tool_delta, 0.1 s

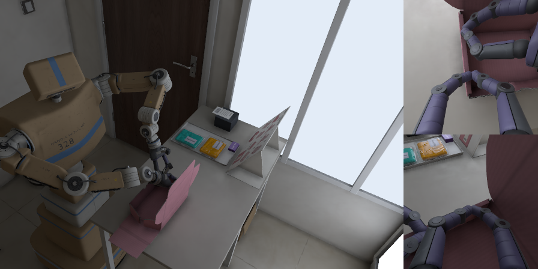R 12 1207 1001, 66 62 42, 53 0 -85, 0, tips 0 -4 144, 0 5 146. L -58 1206 1047, 36 86 -36, -56 -11 -82, 0, tips 0 8 146, 0 -3 144. Base. Camera 1297, 7 66 74, 100 -10 0

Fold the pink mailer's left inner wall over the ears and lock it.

R484500508500497500501t500528481i500457466 L493499510500499500500t500498499i500500501
